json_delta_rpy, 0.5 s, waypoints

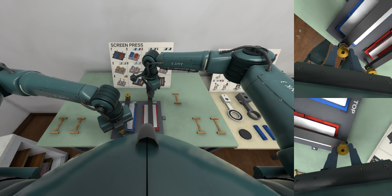R 489 -18 101, 0 0 -100, 87 50 0, 29. L 280 114 100, 0 1 -100, 50 -87 -1, 29. Base. Head 0 50. Camera 106 0 519, 64 0 -77, 0 -100 0

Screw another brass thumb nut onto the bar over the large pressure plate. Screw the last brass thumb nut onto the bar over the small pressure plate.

{"right": {"position": {"x": 0.3, "y": -1.9, "z": -7.3}, "grip": 0.21}, "left": {"position": {"x": 1.6, "y": 1.0, "z": -6.2}, "grip": 0.21}, "base": {"forward": 0.1, "left": 0.2, "turn_left": 0.0}, "head": {"pan": -0.1, "tilt": -0.1}}
